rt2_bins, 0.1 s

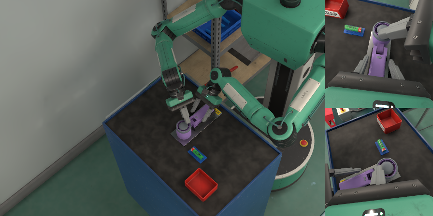R 557 -139 1054, 28 58 -76, 92 -40 3, 0. L 488 -129 1022, 63 -9 -77, -14 -99 0, 60. Camera 1341 544 2788, -37 -39 -84, -63 77 -8

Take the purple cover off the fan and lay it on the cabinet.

0 128 128 127 128 128 128 254 128 128 127 128 128 128 117
